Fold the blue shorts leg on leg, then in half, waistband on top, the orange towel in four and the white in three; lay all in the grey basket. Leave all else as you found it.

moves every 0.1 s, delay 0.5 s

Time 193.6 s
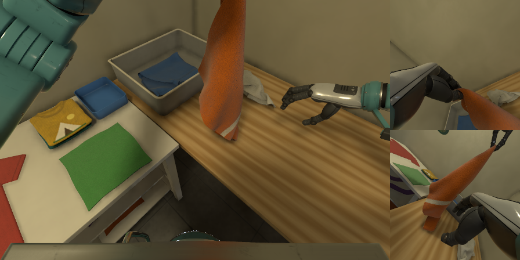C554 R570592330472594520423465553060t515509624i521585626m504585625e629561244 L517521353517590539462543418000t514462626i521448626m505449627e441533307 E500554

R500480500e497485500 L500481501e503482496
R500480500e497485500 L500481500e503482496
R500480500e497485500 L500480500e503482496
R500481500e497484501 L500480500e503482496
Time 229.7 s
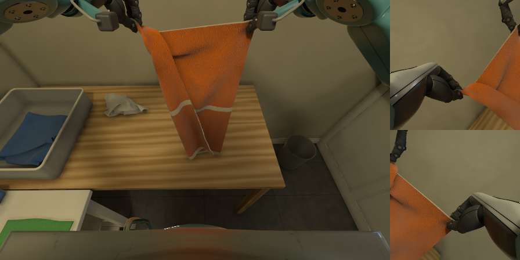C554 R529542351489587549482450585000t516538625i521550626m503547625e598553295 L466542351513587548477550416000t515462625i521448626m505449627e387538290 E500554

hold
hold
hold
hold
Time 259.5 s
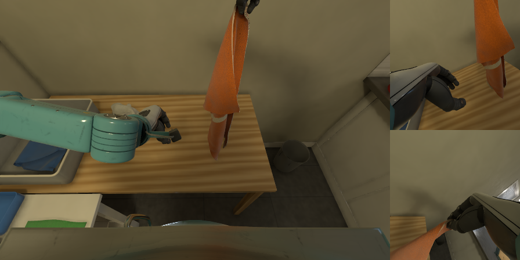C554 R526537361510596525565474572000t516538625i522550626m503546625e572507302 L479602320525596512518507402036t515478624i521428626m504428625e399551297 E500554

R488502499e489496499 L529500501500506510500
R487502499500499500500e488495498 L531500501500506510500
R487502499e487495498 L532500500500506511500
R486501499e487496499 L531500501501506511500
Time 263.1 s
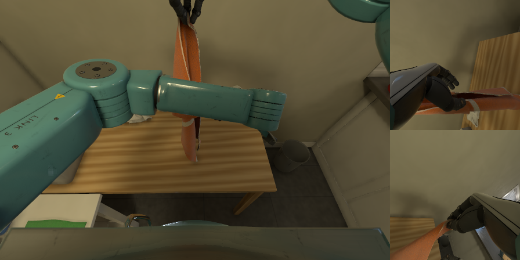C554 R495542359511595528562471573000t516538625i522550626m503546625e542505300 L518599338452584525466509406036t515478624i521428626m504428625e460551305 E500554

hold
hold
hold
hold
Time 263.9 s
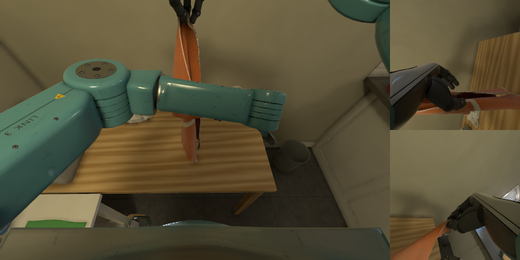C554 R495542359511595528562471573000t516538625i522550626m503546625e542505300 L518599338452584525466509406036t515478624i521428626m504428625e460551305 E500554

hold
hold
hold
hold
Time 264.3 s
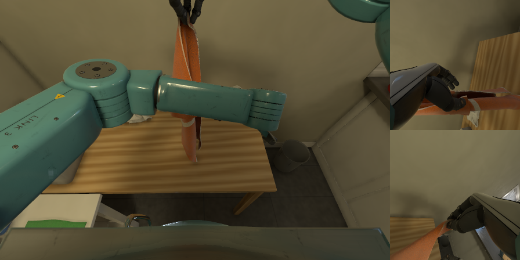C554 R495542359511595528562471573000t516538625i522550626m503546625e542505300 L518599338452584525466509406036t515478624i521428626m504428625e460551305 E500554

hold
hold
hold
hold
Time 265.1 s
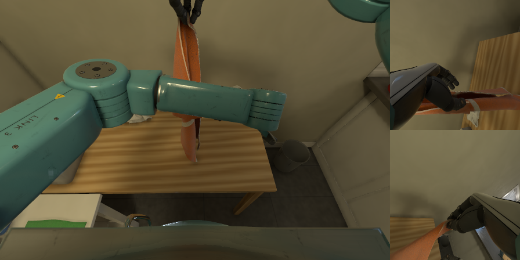C554 R495542359511595528562471573000t516538625i522550626m503546625e542505300 L518599338452584525466509406036t515478624i521428626m504428625e460551305 E500554

hold
hold
hold
hold
hold
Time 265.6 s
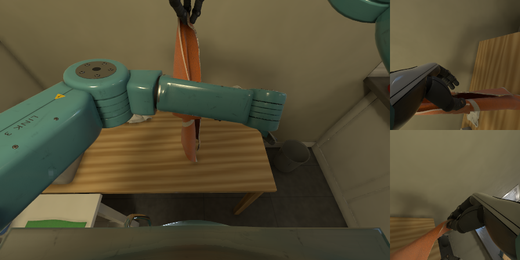C554 R495542359511595528562471573000t516538625i522550626m503546625e542505300 L518599338452584525466509406036t515478624i521428626m504428625e460551305 E500554

hold
hold
hold
hold
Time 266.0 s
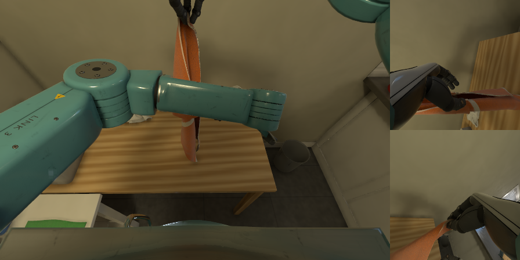C554 R495542359511595528562471573000t516538625i522550626m503546625e542505300 L518599338452584525466509406036t515478624i521428626m504428625e460551305 E500554

hold
hold
hold
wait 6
L500502500502501506500i500501500m500501500e507504497
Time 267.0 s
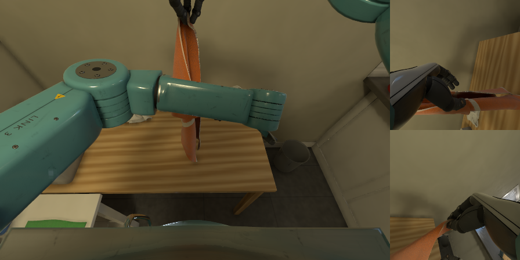C554 R495542359511595528562471573000t516538625i522550626m503546625e542505300 L518599338452584525466509406036t515478624i521428626m504428625e460551305 E500554

L500504500503501512500t501493499i500505499m500503499e512508494
L500506500504501514500t500498500i500503500m500502500e516512492
L499507500504501514500t501494499i500504499m500502499e515514491
L498508501504502515500t501488497i500508498m500505499e513513491
L496508502504502515500t500499500i500502500m500501500e512513491
L496509502504501514500t500495500i500504500m500502500e511513491
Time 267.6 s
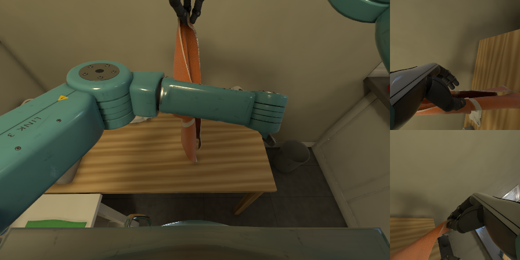C554 R495542359511595528562471573000t516538625i522550626m503546625e542505300 L517599339447581527465509407035t515478624i521428626m504428625e461552305 E500554

L496509502504501514500t499508502i500495501m500498501e510515490
L496509502504502514500e509515490
L495508502503502514500i500495501e508513491
L494508502503501514500e507512491
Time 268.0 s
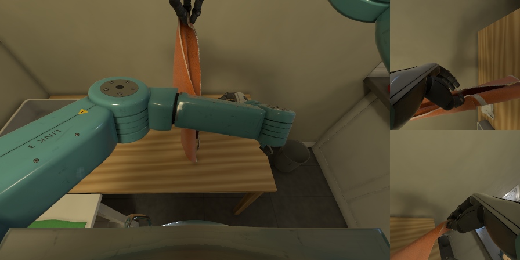C554 R495542359511595528562471573000t516538625i522550626m503546625e542505300 L516601339432566532462506408020t516469622i521436624m504432624e467557301 E500554

L494508502504501513500e506513491
L493507503503501509500e500512494
L491506504e493509499
L489505505e489507502
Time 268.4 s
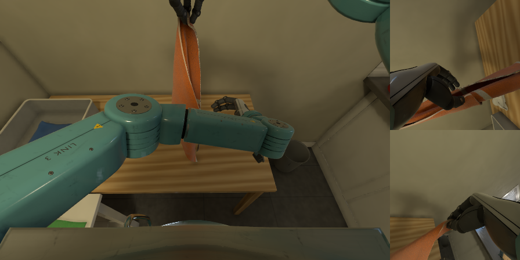C554 R495542359511595528562471573000t516538625i522550626m503546625e542505300 L514605340421549537459503409028t515474624i521432625m504431625e471563297 E500554

L488505505e487506503
L488505505e487506503
L489504505e488507502
L490503505e489506501
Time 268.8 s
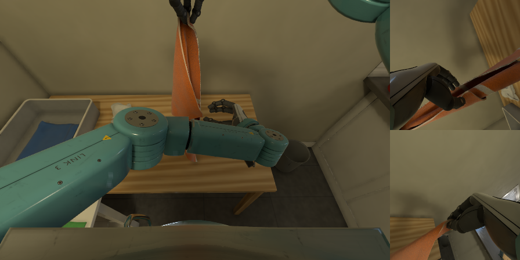C554 R495542359511595528562471573000t516538625i522550626m503546625e542505300 L511607342415534540458500409030t515476624i521430626m504431625e473568294 E500554

L492502504e491505501
L496502502
hold
hold
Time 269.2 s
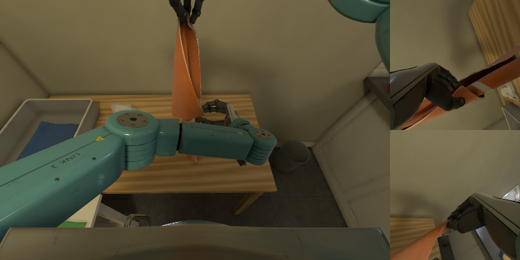C554 R495542359511595528562471573000t516538625i522550626m503546625e542505300 L506609344415534540458500409030t515476624i521430626m504431625e468571295 E500554

hold
hold
hold
hold
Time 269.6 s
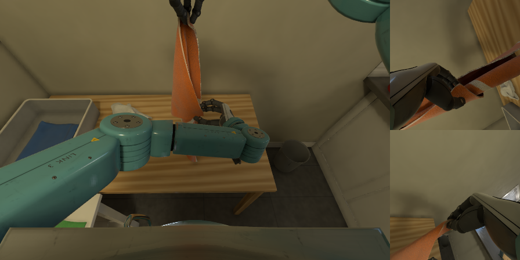C554 R495542359511595528562471573000t516538625i522550626m503546625e542505300 L503610345415534540458500409030t515476624i521430626m504431625e465573295 E500554

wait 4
Lt500499500i500502500
Lt500495500i500506500m500505500
Li500506500
Lt500495500i500506500m500505500
Lt500496500i500506500m500505500
Lt500496500i500506500m500505500
Lt500496500i500507500m500505500
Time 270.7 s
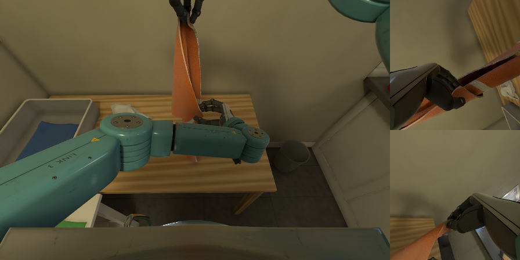C554 R495542359511595528562471573000t516538625i522550626m503546625e542505300 L503610345415534540458500409030t515476624i521431626m504431625e465573295 E500554

Lt500496500i500507500m500505500
Lt500496500i500507499m500505500
Lt500496500i500507499m500505500
Lt500496500i500506499m500505500
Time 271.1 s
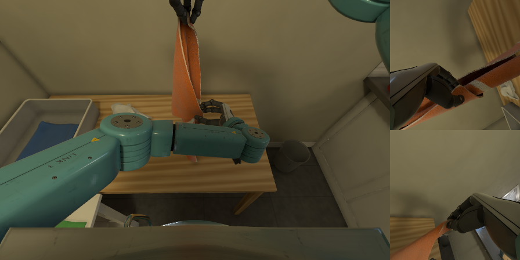C554 R495542359511595528562471573000t516538625i522550626m503546625e542505300 L503610345415534540458500409018t515470624i521438626m504436625e465573295 E500554

Lt500495500i500506499m500505500
Lt500494500m500506500
Lt500492499m500506499
Lt501490497i499507497m500503498
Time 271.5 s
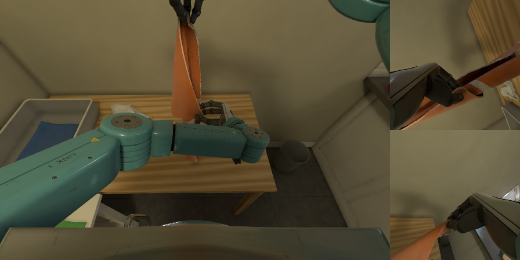C554 R495542359511595528562471573000t516538625i522550626m503546625e542505300 L503610345415534540458500409006t515466624i521446626m504443625e465573295 E500554

Lt502479492i498515494m501506496
Lt504469487i497521491m501509495
Lt504467485i496522489m501510495
hold
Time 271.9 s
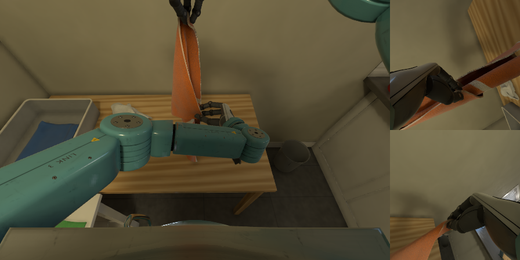C554 R495542359511595528562471573000t516538625i522550626m503546625e542505300 L503610345415534540458500409001t515465625i522449626m504448626e465573295 E500554

hold
hold
hold
hold
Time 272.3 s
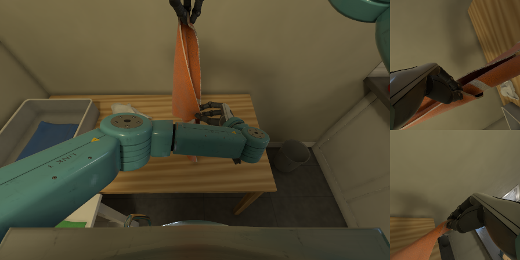C554 R495542359511595528562471573000t516538625i522550626m503546625e542505300 L503610345415534540458500409000t514463625i522453624m504450625e465573295 E500554

hold
hold
hold
hold
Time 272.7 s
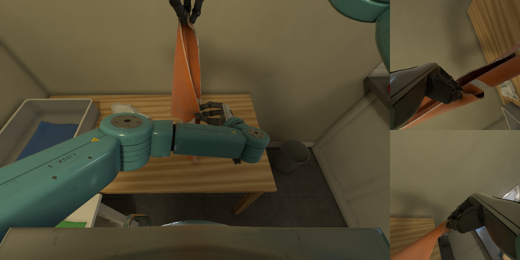C554 R495542359511595528562471573000t516538625i522550626m503546625e542505300 L503610345415534540458500409000t513463625i522453625m504450625e465573295 E500554

hold
R501500500500498499500 L498499497498506499500e486505502
R502500499500497499500 L497499494497511497500e473510504
R502500499500496499500 L495499492497514497500e468512504
R502500500501496499500 L494498491497514497500e468512502
R504500500501496499500 L494497491496514497500e468511499
R506501499500496499500 L493496491496514497500e468510498
R506501499500495499500 L492496490497513497500e468506499
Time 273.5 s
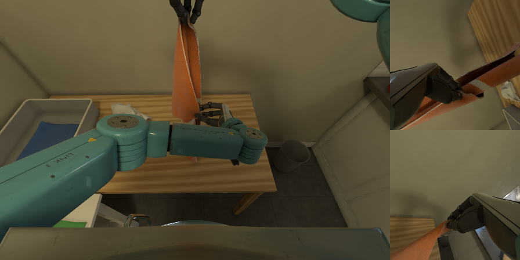C554 R495542359512595528560470574000t516538625i522550626m503546625e542505300 L503610344418536544453499412000t513463625i522453625m504450625e463574295 E500554

R506501499500495499500 L491496490497513497500
R506500499500496499500 L491495491497514497500
R507501499500496499500 L490495492497514498500
R507500499501496499500 L490495492497513498500
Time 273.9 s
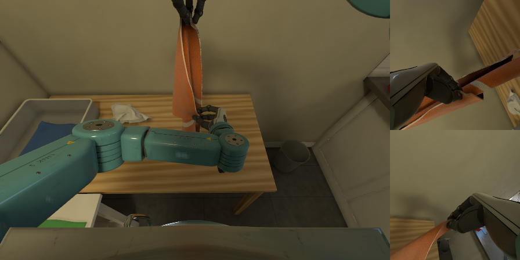C554 R497542359511595530555469577000t516538625i522550626m503546625e546505301 L501609341430543557436498424000t513463625i522453625m504450625e449579296 E500554

R508501499501496499500 L490494492496513497500
R508501499500496499500 L489493493496514497500
R508501498500496499500 L489494495496514497500
R507500498500496499500 L489494497497513497500
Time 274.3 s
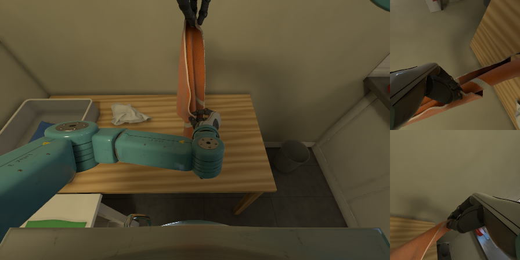C554 R499542359511595531550468581000t516538625i522550626m503546625e551504301 L498607338445548568421498438000t513463625i522453624m503450625e435580297 E500554

R508500499501496499500 L488493498497513498500
R508500499501495499500 L488492498497513501500
R509500498501495499500 L488492499497513506500e474476500
R510501497502495499500 L487491500498513508500e477472501
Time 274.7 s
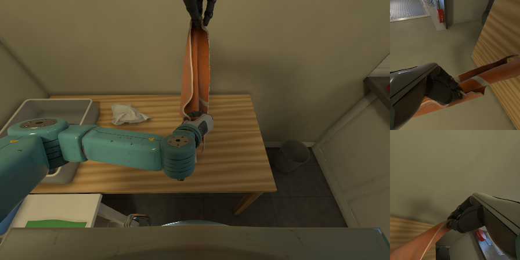C554 R502543359510594532544467583000t516538625i522550626m503546625e556504301 L494605335462554575410498456000t513462625i522453625m503450625e421577296 E500554

R511501497502495499500 L486490501498514509500
R512501497501494498500 L484488501498514509500
R512500496501494498500 L483487501498513508500
R512500496502495499500 L483485501498513508500
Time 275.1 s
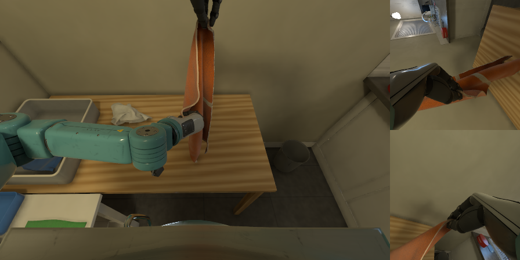C554 R506543358510594534538465586000t516538625i522550626m503546625e562503301 L490602334477557579404497474000t513462625i522453625m503450625e407571294 E500554

R513501496502495499500 L483484501498513509500
R513501496502495498500e518498494 L483484501498513509500
R512501496501495498500e517497493 L483484501498513508500
R511500495501495499500 L484483501498513508500
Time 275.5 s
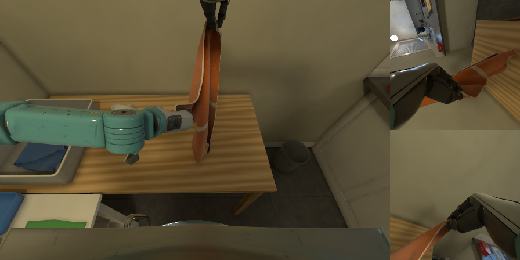C554 R511544356508592537529462588000t516538625i522550626m503546625e571503300 L483597334487557581402483496000t513462625i522453625m503450625e395556293 E500554

R511500495502495499500 L486483501498513509500
R511501496502494498500 L489482502498513509500
R510502497501494498500 L490482503498513509500
R510501497501495499500 L491482503499511509500
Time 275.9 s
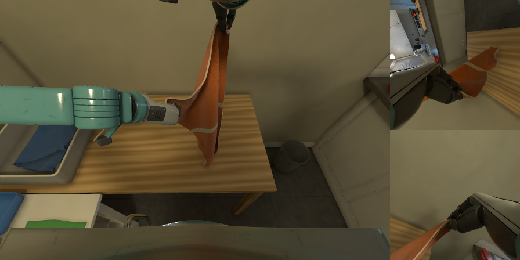C554 R516544355508591540522459588000t516538625i522550626m503546625e577503299 L477591335494558582405472513000t513462625i522453625m503450625e388546290 E500554

R509501496502495500500 L493481503500509509500
R509501496502495500500 L494480504500508510500
R509502496502495500500 L495478506501508510500
R509502496502495501500 L495476507501508510500e507481502
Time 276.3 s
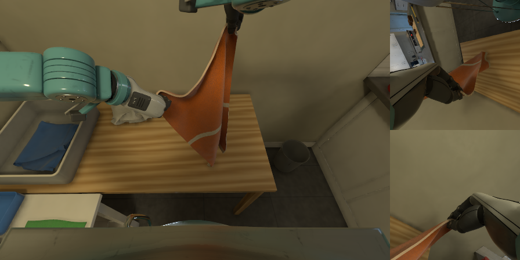C554 R520544353506590543514457589000t516538625i522550626m503546625e584503296 L472583335503559580413461532000t513462625i522453625m503450625e384534286 E500554

R509502496501494501500 L494476508501507510500e508480502
R509501496501494500500 L495475509501507510500
R509502496502495500500 L495475510501508510500
R508502497502495500500 L496475510501508510500
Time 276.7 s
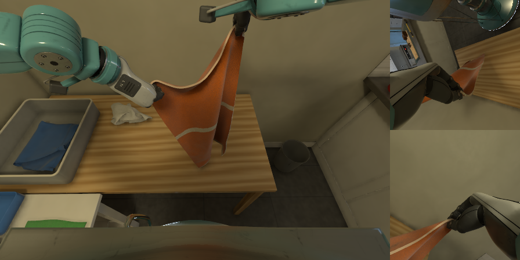C554 R524544352504589546507454589000t516538625i522550626m503546625e592505294 L469575337506560580424450543000t513462625i522453625m503450625e384526285 E500554

R507502497502495500500 L496476510500508510500
R507501497502494500500 L496477509500508510500
R506502496502494500500 L497478509501508510500
R506502497502495500500 L498481508501507510500
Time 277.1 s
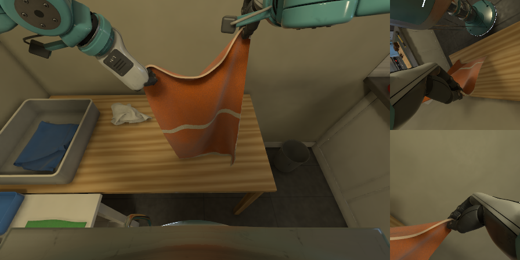C554 R527545350499588548500452588000t516538625i522550626m503546625e599507290 L467565340506560580438440550000t513462625i522453625m503450625e386518286 E500554

R505502497501495500500 L498483508501507510500
R504501498501495500500 L498485507501508510500
R503501498502495500500 L499488505501507510500e511488502
R502500499 L499494502501504506500e507492501
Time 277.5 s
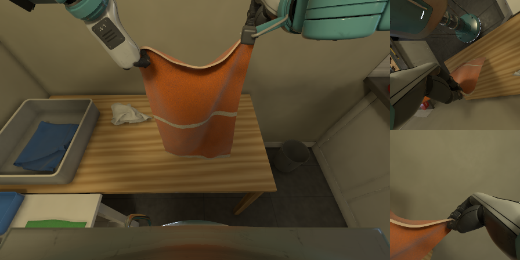C554 R531546349495586550493449586000t516538625i522550626m503546625e605510287 L465555344507560579453432556000t514462625i522453625m503450625e391513288 E500554

L500498501e502497500
R500500500500499500500
hold
R500500500
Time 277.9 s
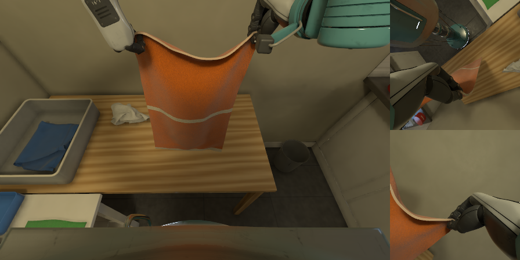C554 R532547348492585552487448584000t516538625i522550625m503546625e610513283 L464548347508560579471425560000t514462625i522453625m503450625e396509290 E500554

hold
hold
hold
hold
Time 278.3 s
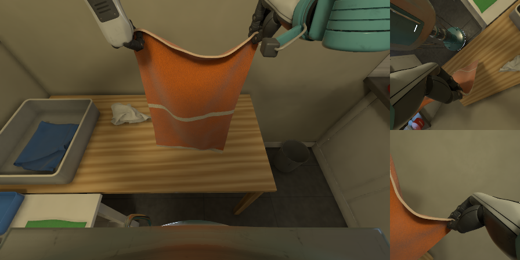C554 R533547348491585552485447583000t516538625i522550625m503546625e612514282 L464547348507560580475424560000t514462625i522453625m503450625e398507290 E500554

hold
hold
hold
hold
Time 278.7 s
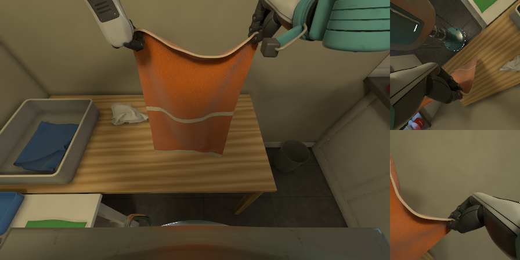C554 R532547348490585552485447583000t516538625i522550625m503546625e612514282 L464547348507560580474424560000t514462625i522453625m503450625e398507290 E500554

hold
hold
hold
hold
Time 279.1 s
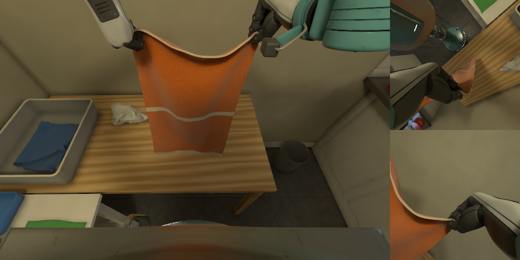C554 R532547348490585552485447583000t516538625i522550625m503546625e612514282 L464547348507560580474424560000t514462625i522453625m503450625e398507290 E500554

hold
hold
hold
hold
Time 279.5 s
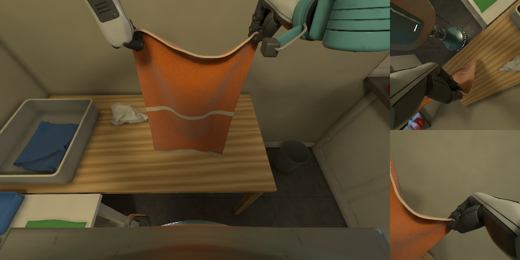C554 R532547348491585552485447583000t516538625i522550625m503546625e612514282 L464547348507560580474424560000t514462625i522453625m503450625e398507290 E500554

hold
hold
hold
hold
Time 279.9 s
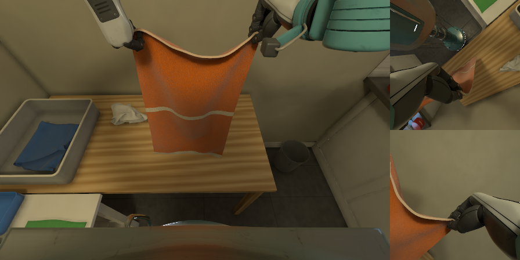C554 R532547348491585552485447583000t516538625i522550625m503546625e612514282 L464547348507560580474424560000t514462625i522453625m503450625e398507290 E500554

hold
hold
hold
hold
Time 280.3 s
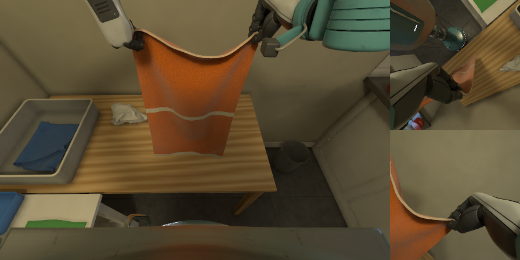C554 R532547348491585552485447583000t516538625i522550625m503546625e612514282 L464547348507560580474424560000t514462625i522453625m503450625e398507290 E500554

hold
hold
hold
hold
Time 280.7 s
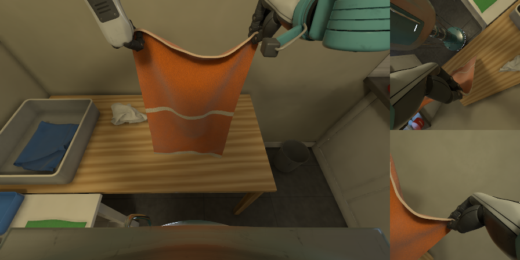C554 R532547348491585552485447583000t516538625i522550625m503546625e612514282 L464547348507560580474424560000t514462625i522453625m503450625e398507290 E500554

hold
hold
hold
hold
